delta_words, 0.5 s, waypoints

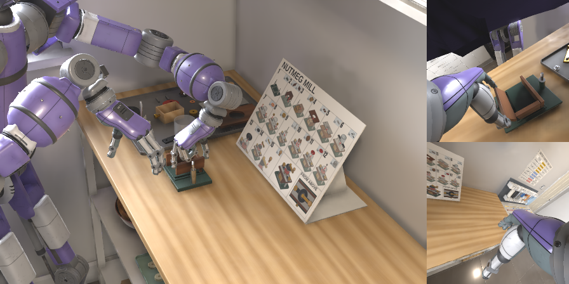R -170 808 1207, 0 100 0, 93 0 -36, 96, tips 15 -12 123, 21 106 124, 4 106 125, -13 107 122. L -68 1043 1550, 3 99 12, 92 -8 39, 54, tips 16 0 125, 15 -94 126, 6 -45 63, -10 -43 56. Base. Camera 1120, 0 54 84, 100 0 0

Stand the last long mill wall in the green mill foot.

R right 0 L left 1 down 5 away 1 cw 1 tipleft 1 close 15t500487501i501512502m500500500r500500500 B500500500
